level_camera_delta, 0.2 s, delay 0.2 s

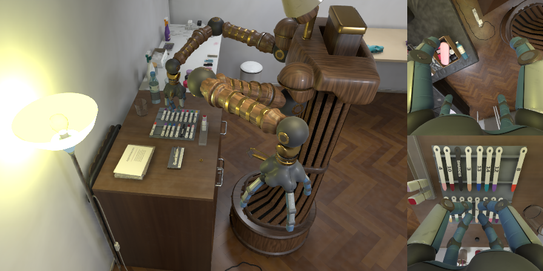R -167 1100 1476, 1 100 -1, -63 1 78, 24, tips 0 -22 179, 22 0 179, 0 22 179, -22 0 179. L 234 807 600, 1 100 0, -21 0 98, 195, tips 0 110 179, 110 0 179, 0 -110 179, -110 0 179. Base. Camera 2062, 0 67 74, 100 0 0

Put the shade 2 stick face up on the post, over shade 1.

R498541556501500500501t500500500i500500500m500500500r500500500 L500500500500500500500 B500500500
